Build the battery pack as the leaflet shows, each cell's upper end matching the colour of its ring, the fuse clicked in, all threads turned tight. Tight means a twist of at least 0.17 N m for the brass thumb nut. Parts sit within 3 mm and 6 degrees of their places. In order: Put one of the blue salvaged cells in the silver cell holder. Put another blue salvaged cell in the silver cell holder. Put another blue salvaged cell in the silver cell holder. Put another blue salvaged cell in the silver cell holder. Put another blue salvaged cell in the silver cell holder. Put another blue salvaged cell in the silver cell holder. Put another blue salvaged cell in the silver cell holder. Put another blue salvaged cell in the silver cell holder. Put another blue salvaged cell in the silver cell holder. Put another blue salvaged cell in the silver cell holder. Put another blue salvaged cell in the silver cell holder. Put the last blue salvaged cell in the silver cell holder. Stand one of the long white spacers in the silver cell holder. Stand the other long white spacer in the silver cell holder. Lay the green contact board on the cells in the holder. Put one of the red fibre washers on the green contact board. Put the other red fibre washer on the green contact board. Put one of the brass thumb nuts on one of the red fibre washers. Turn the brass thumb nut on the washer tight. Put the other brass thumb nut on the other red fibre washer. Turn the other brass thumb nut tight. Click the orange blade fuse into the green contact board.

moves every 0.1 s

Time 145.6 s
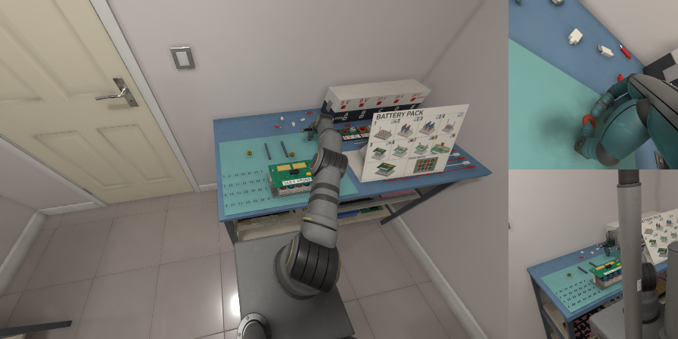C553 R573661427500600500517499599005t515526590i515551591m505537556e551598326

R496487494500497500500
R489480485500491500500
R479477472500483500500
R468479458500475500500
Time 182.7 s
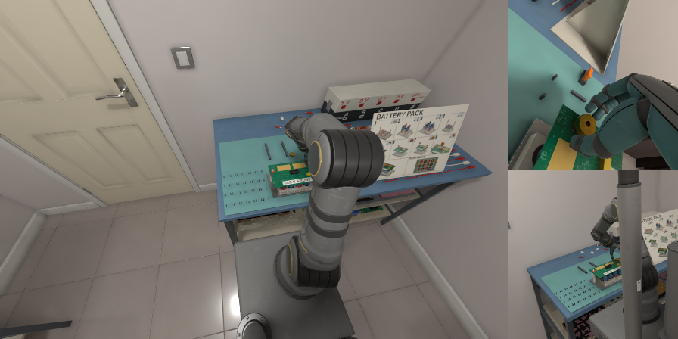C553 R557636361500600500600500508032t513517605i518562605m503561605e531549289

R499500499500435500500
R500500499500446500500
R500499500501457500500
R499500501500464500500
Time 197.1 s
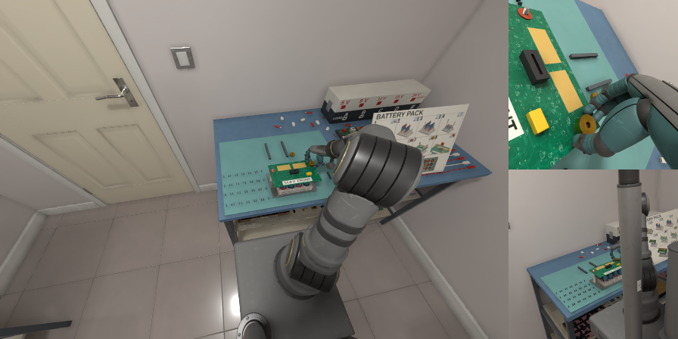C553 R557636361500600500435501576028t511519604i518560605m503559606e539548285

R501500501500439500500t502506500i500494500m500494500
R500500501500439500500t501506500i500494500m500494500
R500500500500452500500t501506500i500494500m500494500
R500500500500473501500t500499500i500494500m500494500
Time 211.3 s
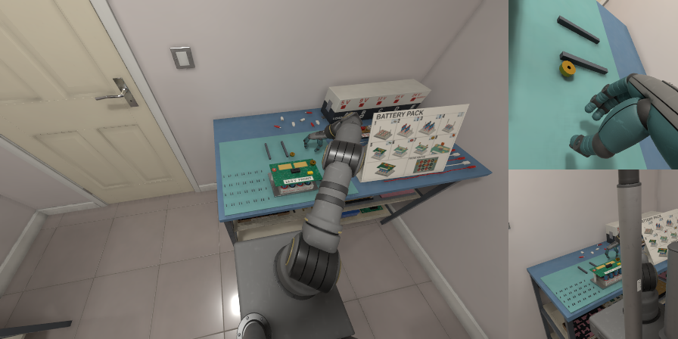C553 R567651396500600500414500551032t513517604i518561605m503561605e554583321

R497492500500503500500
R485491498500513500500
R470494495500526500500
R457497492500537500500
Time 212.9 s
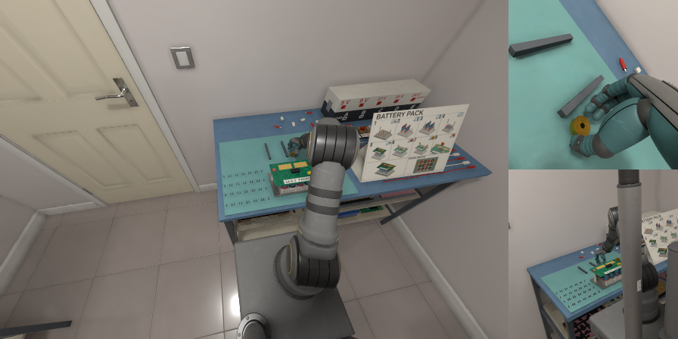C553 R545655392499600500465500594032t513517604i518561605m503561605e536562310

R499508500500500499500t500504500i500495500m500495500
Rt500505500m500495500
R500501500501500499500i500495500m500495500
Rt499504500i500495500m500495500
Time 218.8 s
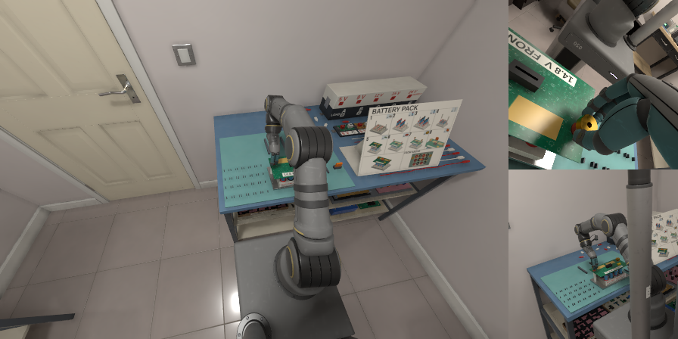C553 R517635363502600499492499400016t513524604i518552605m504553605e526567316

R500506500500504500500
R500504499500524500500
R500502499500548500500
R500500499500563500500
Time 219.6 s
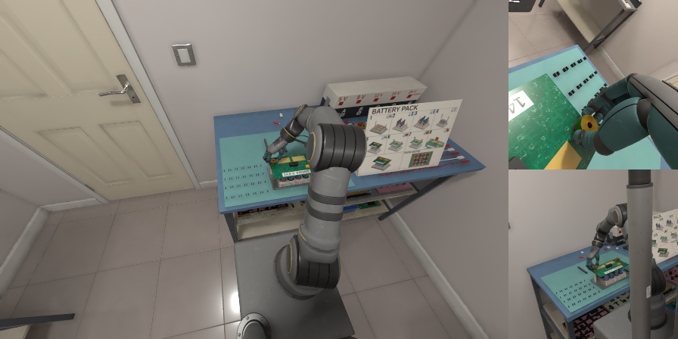C553 R517636362499600498402499478016t513523604i518552605m504553605e534557304

R499500500500568500500
R499500500500568500500
R500500500500567501500
R500500500500563500500
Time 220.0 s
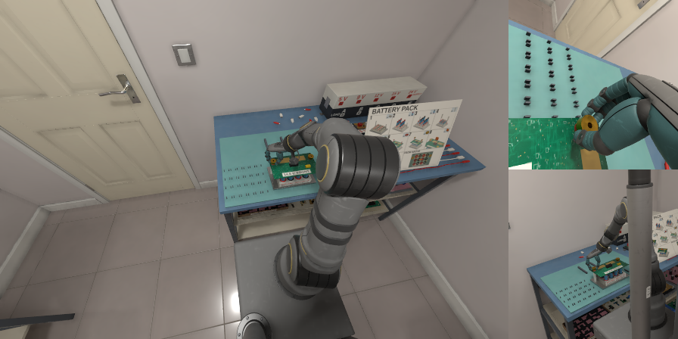C553 R516636363498600499421499562016t513524604i518552605m504554605e532548286

R500500500500559500500
R501500501500549500500
R501500501501535500500
R501500501500524499500
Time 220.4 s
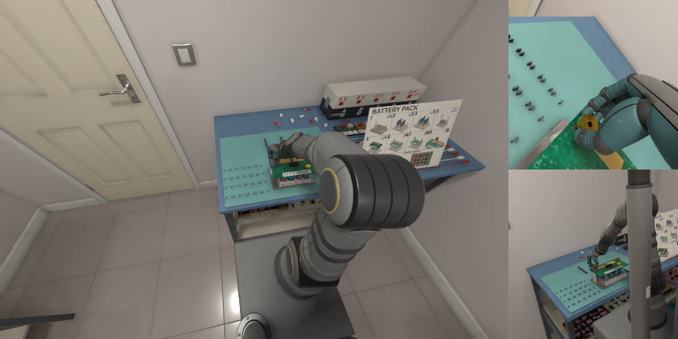C553 R516636363497600501469499595016t513525604i518553605m503554605e530545275

R500500500500520499500
R500501500500519499500
R500501500500519500500
R500500500500519500500
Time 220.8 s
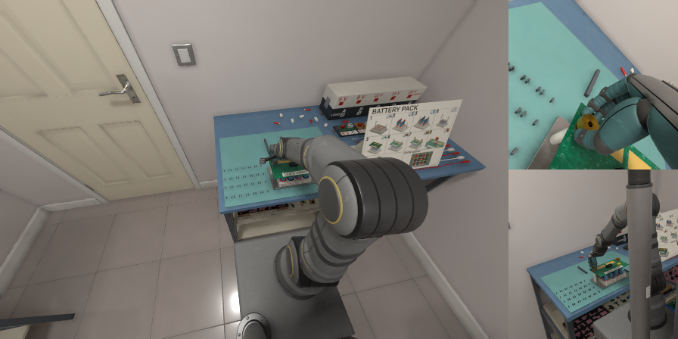C553 R516636363497600501494498600016t513525604i518553605m503554605e529545272

R500500500499521499500
R501501501499524499500
R501500501499526499500t502510497i499491497m500492497
R502500501500527499500
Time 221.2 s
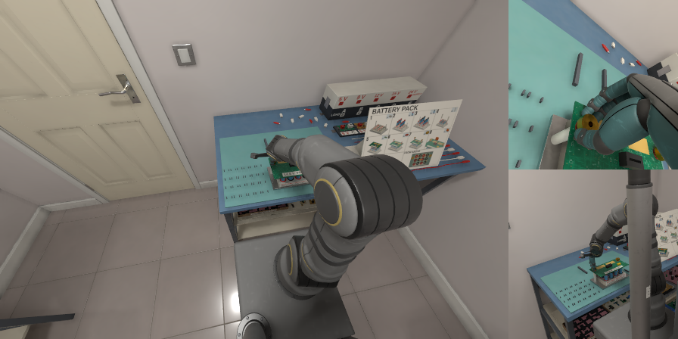C553 R516636363497600501521499598016t513525604i518553605m503555605e528545273

R502500501500529499500
R502500501500540498500
R502500502500554499500
R502500502500564499500
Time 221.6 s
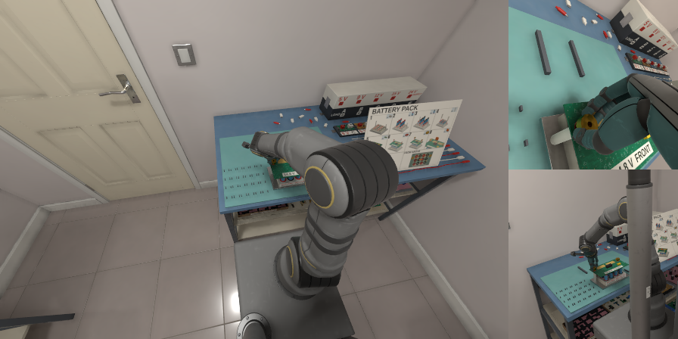C553 R517636364498600503574499568016t515524604i518553605m503554605e527546280

R502500501499567499500
R501500501499568499500
R501500501499568499500
R501500500500568500500
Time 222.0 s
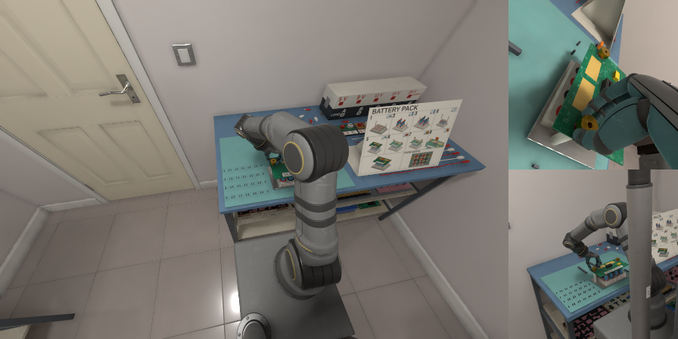C553 R517636364501600502599499486016t514524604i518552605m503553605e522554299

R501500499500568500500
R501500499500567500500
R501500499499566500500e498526527
R500500500500547500500
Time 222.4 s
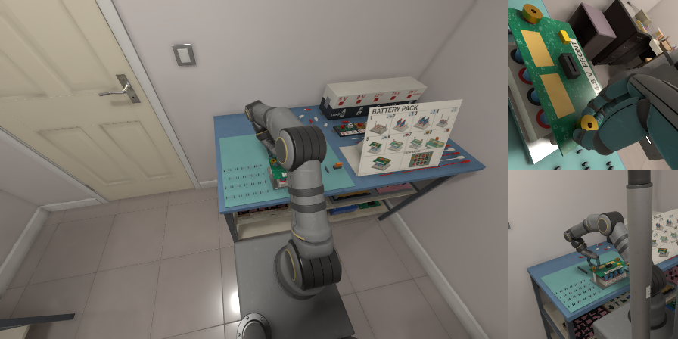C553 R517636363502600500553499415016t514524604i518552605m503553605e521564312

R500500500500524500500t499512497i499493498m501495499
hold
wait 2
R500500500500500500500t500507498i500495498m500496498
R500500500500501500500t500501500i500499500m500499500e495500499
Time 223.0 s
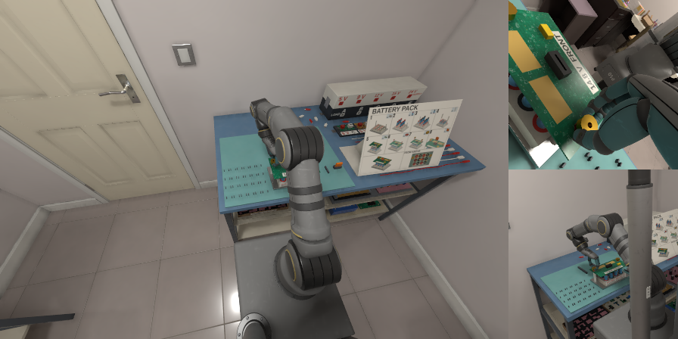C553 R517636363502600500543499410016t514524604i518552605m504554606e521566314

R500500500500500500500t500499500i500501500m500501500e493500499
R500500500500495500500t500499500i500502500m500502500e493498497
R499500500500474501500t500498500i500502500m500502500
R499499501500451502500t500498500i500503500m500503500
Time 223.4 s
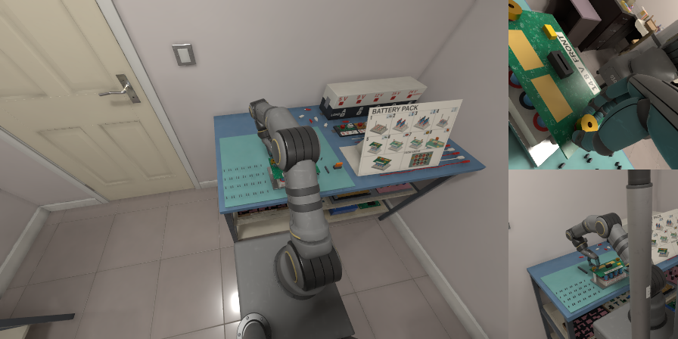C553 R517636363502600500547499412020t514522604i518554605m504555606e518565312

R499498500500436502500t500494500i500507500m500506500
R499498500500432501500t499495500i499507500
R500499500500432500500t499498500
R500499500500432499500i500501500
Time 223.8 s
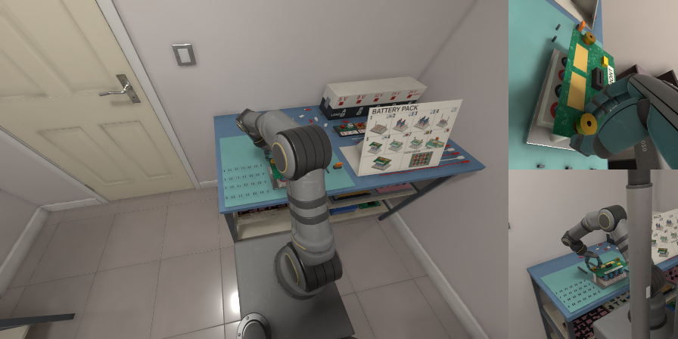C553 R517636364500600500599501483032t513517604i518562605m504561606e518555300

R500499500500432499500
R500499499500432500500
R500500499500433500500
R500500499500435500500
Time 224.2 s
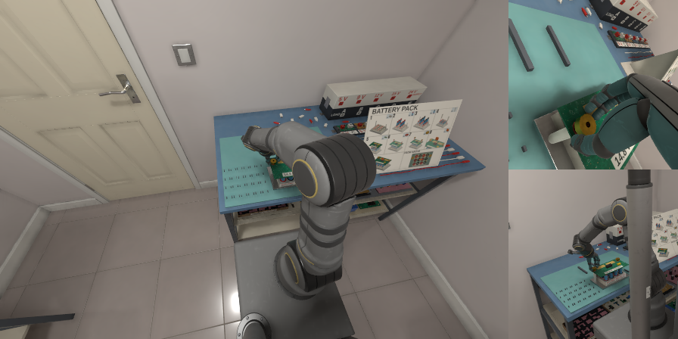C553 R517636363500600500575500566031t513518604i518562605m504562606e524547283

R500500499500446500500
R500500500500458500500
R500500500500466500500
R500500500500469500500
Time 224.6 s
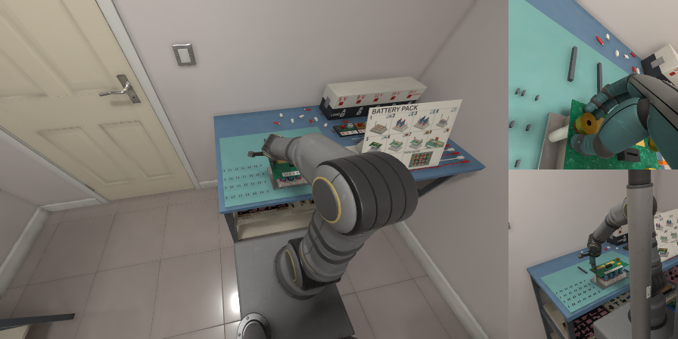C553 R516636363500600500524500597031t513518604i518562605m504562606e528545274

R501500500500472500500
R501500501500475500500
R501500501500477500500
R501499501500477500500
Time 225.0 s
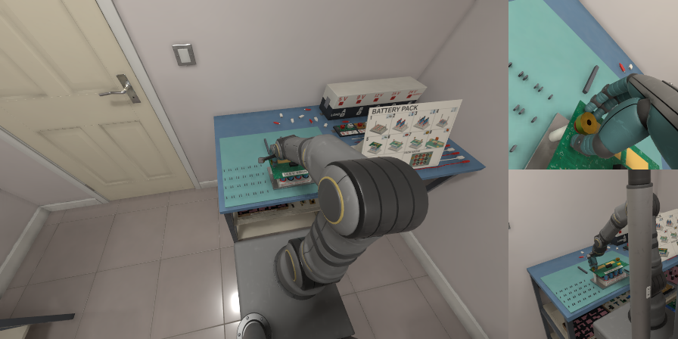C553 R517636363500600500490500600031t513518604i518562605m504562606e529545273

R500500501500477500500
R500500501500477500500
R500500500500472500500
R500499500500460500500
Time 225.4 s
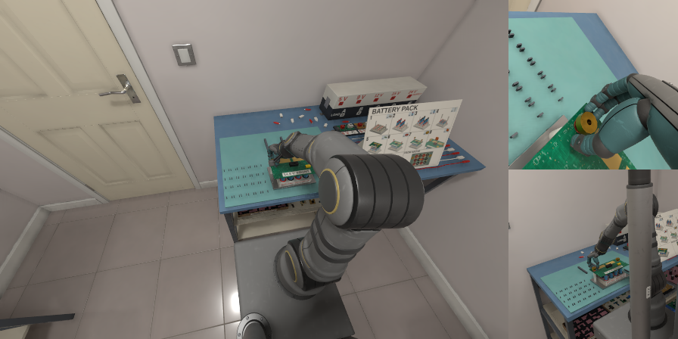C553 R517636363501600500461501592031t513518604i518562605m504562606e530545275

R500499501500449500500
R500499502500440500500
R500500501500435500500e505515547
R501500500500432501500
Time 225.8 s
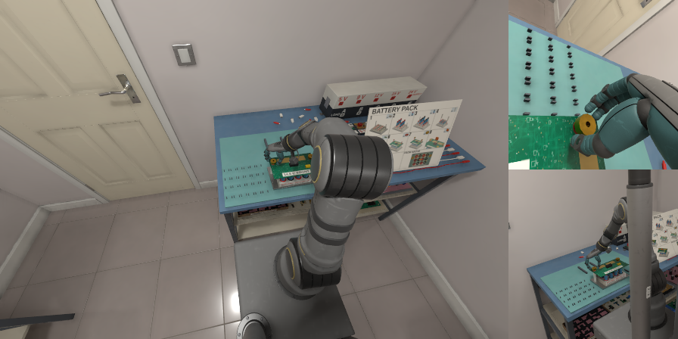C553 R517636363501600500409501542031t513518604i518562605m504562606e530548288

R501500500500432501500
R501500500499432500500
R500501500499432500500
R500500501499432500500
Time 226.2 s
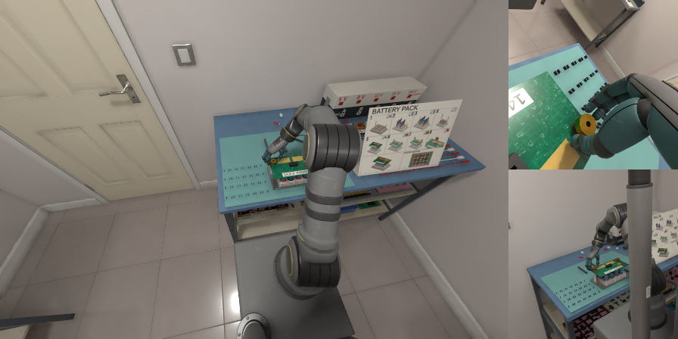C553 R517636363500600500410501456031t513518604i518561605m504562606e531558306

R500500501500432500500t500502500i500497500m500496500
R500499501500432500500t500504500i500495500m500494500
R500499500500437500500t500504500i500495500e480515514
R500499500500457499500t500504500i500495500m500494499
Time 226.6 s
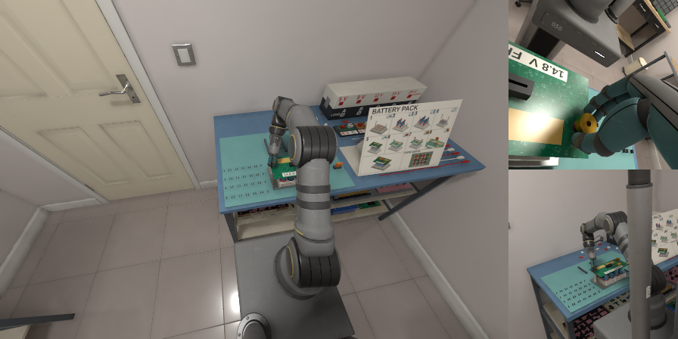C553 R517636363500600500476500403023t513521604i518557605m504557606e527567315

R500500500500480499500t500503500i500495500m500494499
Rt500499500i500495500m500494500
Rt500502499i500497499m500499499
Rt500510498i499494498m500498499
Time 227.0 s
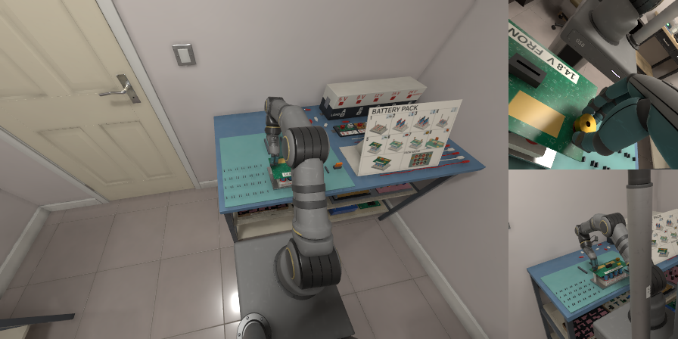C553 R517636363500600500494500400020t513521604i518554606m504553606e525567315

R500500501500514500500t501517495i499491496m500496497
R500500500500537500500t501517495i499489496m500495498
R500500500500557501500t502517495i499488496m500494498
R500499499500566501500t502516495
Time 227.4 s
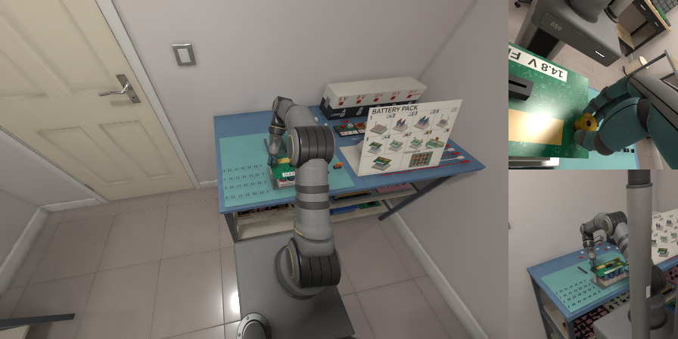C553 R517636363501600500456500410017t512524604i518554605m503553605e528565314

R500499500500568501500
R500499500500568500500
R500499500500568500500
R500499499500568500500
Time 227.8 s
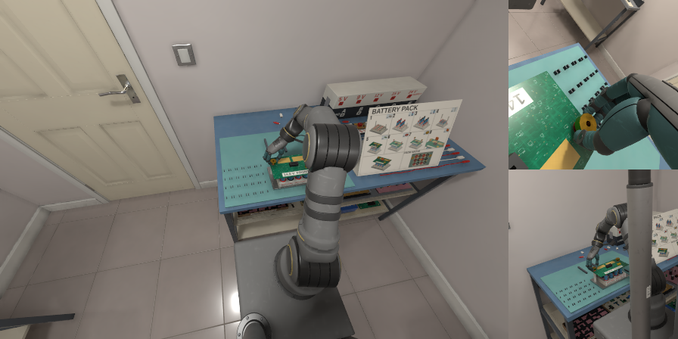C553 R517636363501600500403501477016t512524604i517554605m503552605e532555302

R500499499500568501500
R500500500500568501500
R500500500500565500500
R500500500500559500500
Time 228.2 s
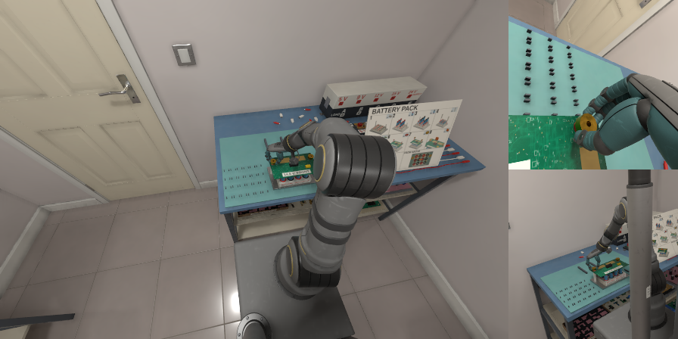C553 R517636363500600500421500561016t512524604i517554605m503553605e531547284

R500500499500553499500
R500500500500542499500
R500499500501531499500
R500500500501523500500
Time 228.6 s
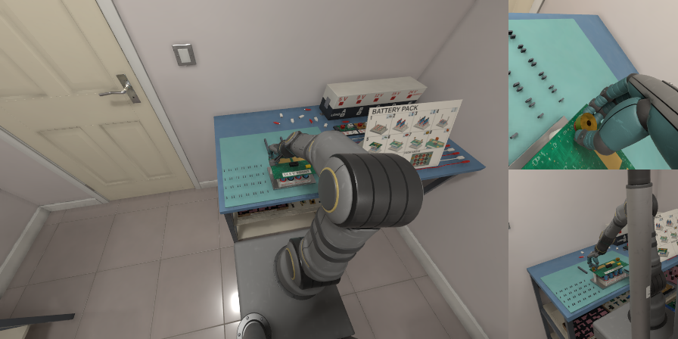C553 R517636363500600500468500595016t512525604i517555605m503553605e530545274

R500500500500521500500
R500500500500521500500
R500500500500521499500
R500500500499522499500
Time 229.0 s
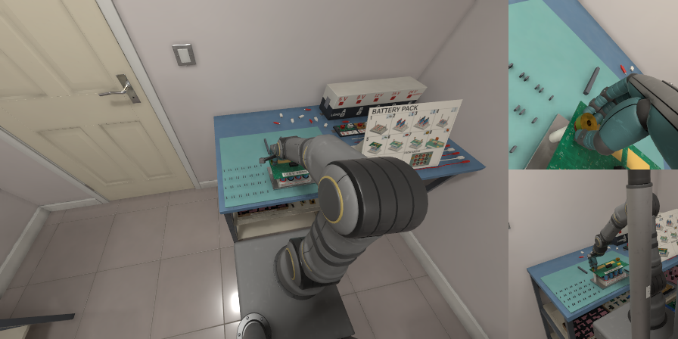C553 R517636363499600500496500600016t512525604i517555605m503553605e529545272

R500500500499526499500
R500500501500529499500
R500499501500531499500
R500499501500535499500
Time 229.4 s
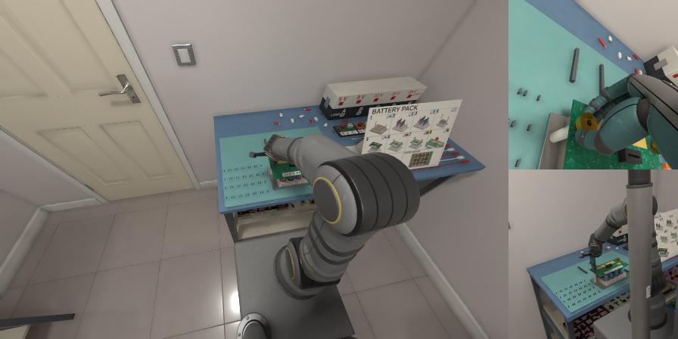C553 R516636363499600500531500595016t512525604i517555605m503554605e528545274

R501499502500547499500
R501500502500559498500
R501499502499566498500
R501500502499568499500
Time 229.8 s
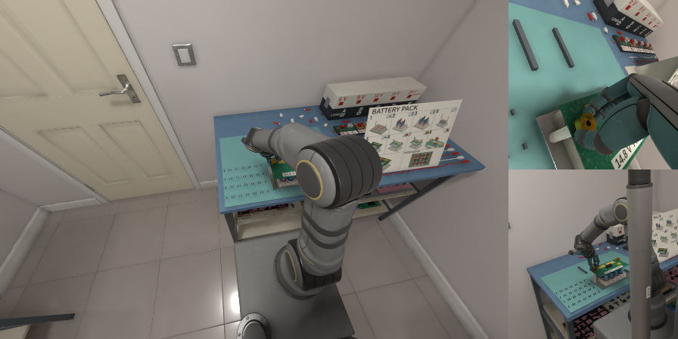C553 R517636363499600500585500553016t512524604i517554605m503553605e524548286

R501500501500568500500
R501500501500568499500
R501500501500568499500
R501500501500567500500
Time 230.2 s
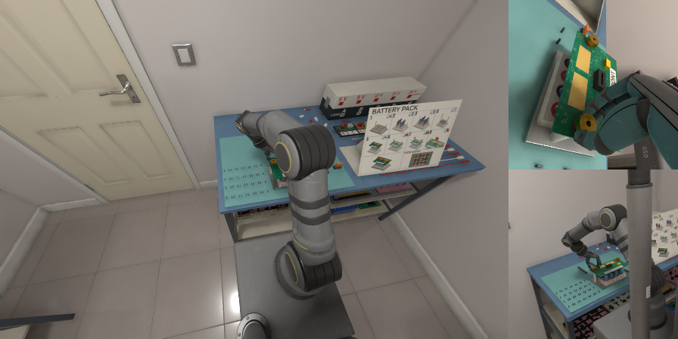C553 R517636363500600500594500467016t512524604i517554605m503553605e519557303

R501500500500567500500
R501499500500560500500
R501499501500538500500
R501499501500516501500
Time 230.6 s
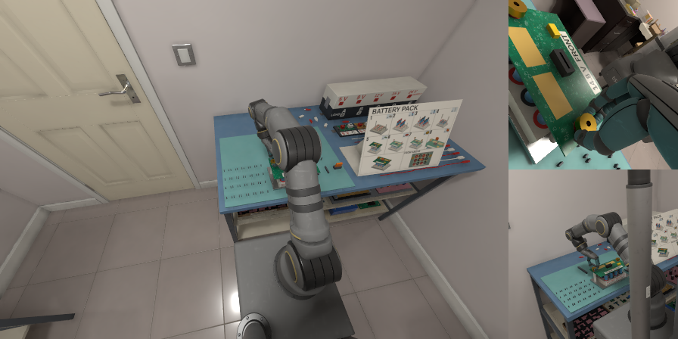C553 R517636363501600500547500412016t512524604i517554605m503553605e519565312

hold
R500500500500500500500
hold
hold
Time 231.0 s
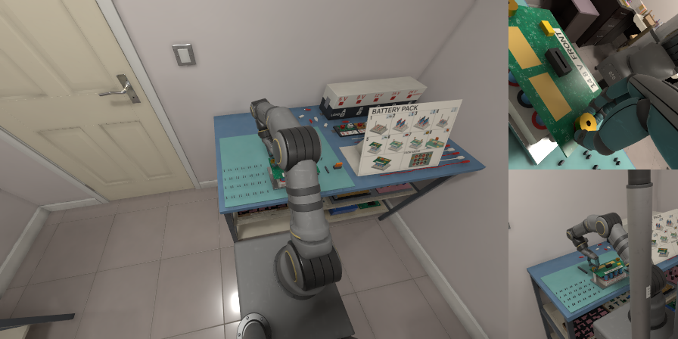C553 R517636363500600500544500410016t512524604i517554605m503553605e519566313

R501499500500501500500t503514496i500489497
Rt501506499i500495499m500498499
Rt499500500i500501500m500501500
R501500501500495500500t500499500
